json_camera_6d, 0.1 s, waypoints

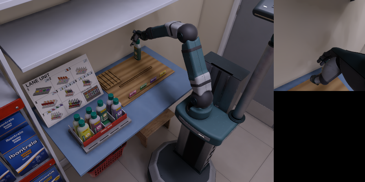R -34 -353 1625, -58 49 65, 11 -75 65, 47, tips 15 15 124, 21 78 125, 4 78 125. Base. Camera 2022, 1 -69 -72
{"arm": {"position": [-0.034, -0.353, 1.625], "rotation": [-0.805, -0.452, -0.384, 0.108, -0.748, 0.655], "gripper": 0.047, "thumb": [0.015, 0.015, 0.124], "index": [0.021, 0.078, 0.125], "middle": [0.004, 0.078, 0.125]}, "base": [0.000, 0.000, 0.000]}

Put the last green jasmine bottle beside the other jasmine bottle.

{"arm": {"position": [0.001, -0.400, 1.680], "rotation": [-0.748, -0.576, -0.330, 0.250, -0.705, 0.663], "gripper": 0.047, "thumb": [0.015, 0.016, 0.124], "index": [0.021, 0.078, 0.125], "middle": [0.004, 0.078, 0.126]}, "base": [0.000, 0.000, 0.000]}
